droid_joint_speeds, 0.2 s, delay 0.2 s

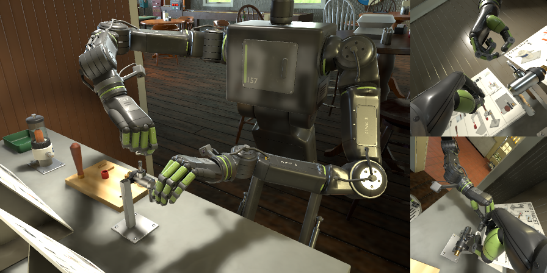R joints 101 43 -101 89 122 -57 -50, 516 -129 1047, 8 -1 -100, 9 100 -1, 3, tips 17 33 106, 19 58 108, 7 45 65, -10 41 58, -22 41 52. L joints 32 18 -59 103 -48 -42 78, 565 -33 999, 81 -28 -51, -48 17 -86, 0, tips 15 -41 124, 21 -51 125, 4 -50 125, -12 -51 122, -28 -53 109. Torso joints 457. Base. Camera 979 357 1393, -76 -50 -42, -54 84 -2

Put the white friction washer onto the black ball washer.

[0.00, 0.00, 0.00, 0.01, -0.01, 0.01, 0.00, 1.00, 0.000, 0.000, 0.000, 0.000, 0.000, 0.000, 0.000, 0.000, 0.000, 0.000, 0.000, 0.000, 0.000, 0.000, 0.000, 0.00, 0.00, 0.00, 0.00, 0.00, 0.00, 0.00, 1.00, 0.000, 0.000, 0.000, 0.000, 0.000, 0.000, 0.000, 0.000, 0.000, 0.000, 0.000, 0.000, 0.000, 0.000, 0.000, 0.000, 0.000, 0.000, 0.00]
